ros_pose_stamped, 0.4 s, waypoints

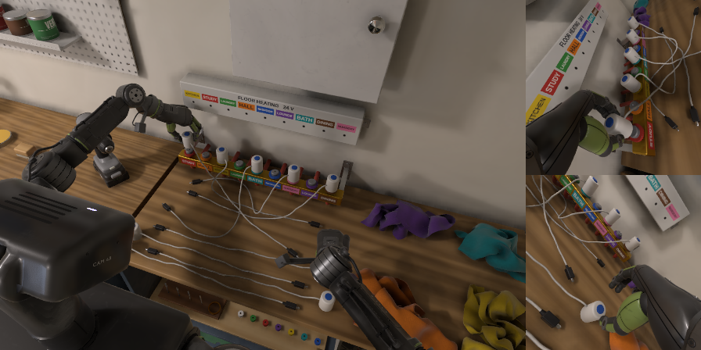R 444 -307 84, 18 -12 -98, 97 21 15, 52, tips 15 13 125, 24 80 125, 6 80 125, -10 40 66, -22 39 60. L 680 211 151, 22 -4 -98, -46 88 -14, 27, tips 14 -26 124, 24 -69 126, 6 -66 125, -10 -43 56, -22 -42 51. Base. Camera -59 -299 875, 66 22 -72, 33 -94 1
right_pose: {position: {x: 0.4441, y: -0.3072, z: 0.0838}, orientation: {x: 0.630, y: 0.769, z: 0.009, w: 0.110}}
right_gripper: {position: 0.0516}
right_thumb: {thumb_x: 0.0150, thumb_y: 0.0135, thumb_z: 0.1246}
right_index: {index_x: 0.0236, index_y: 0.0802, index_z: 0.1252}
right_middle: {middle_x: 0.0063, middle_y: 0.0801, middle_z: 0.1254}
right_ring: {ring_x: -0.0102, ring_y: 0.0399, ring_z: 0.0665}
right_little: {little_x: -0.0217, little_y: 0.0395, little_z: 0.0596}
left_pose: {position: {x: 0.6803, y: 0.2106, z: 0.1515}, orientation: {x: -0.243, y: 0.963, z: -0.046, w: 0.102}}
left_gripper: {position: 0.0269}
left_thumb: {thumb_x: 0.0144, thumb_y: -0.0257, thumb_z: 0.1242}
left_index: {index_x: 0.0241, index_y: -0.0689, index_z: 0.1255}
left_middle: {middle_x: 0.0057, middle_y: -0.0662, middle_z: 0.1247}
left_ring: {ring_x: -0.0100, ring_y: -0.0431, ring_z: 0.0558}
left_little: {little_x: -0.0219, little_y: -0.0420, little_z: 0.0510}
base: {forward: 0.0000, left: 0.0000, turn_left: 0.000}

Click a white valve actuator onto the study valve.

right_pose: {position: {x: 0.4403, y: -0.3137, z: 0.0803}, orientation: {x: 0.629, y: 0.769, z: 0.008, w: 0.109}}
right_thumb: {thumb_x: 0.0152, thumb_y: 0.0136, thumb_z: 0.1247}
right_index: {index_x: 0.0236, index_y: 0.0806, index_z: 0.1254}
right_ring: {ring_x: -0.0103, ring_y: 0.0403, ring_z: 0.0660}
right_little: {little_x: -0.0212, little_y: 0.0395, little_z: 0.0593}
left_pose: {position: {x: 0.6805, y: 0.2111, z: 0.1511}, orientation: {x: -0.244, y: 0.963, z: -0.046, w: 0.102}}
left_gripper: {position: 0.0122}
left_thumb: {thumb_x: 0.0183, thumb_y: -0.0560, thumb_z: 0.1132}
left_index: {index_x: 0.0217, index_y: -0.0518, index_z: 0.1206}
left_middle: {middle_x: 0.0052, middle_y: -0.0524, middle_z: 0.1188}
left_ring: {ring_x: -0.0104, ring_y: -0.0427, ring_z: 0.0557}
left_little: {little_x: -0.0215, little_y: -0.0419, little_z: 0.0510}
base: {forward: 0.0001, left: 0.0000, turn_left: 0.000}
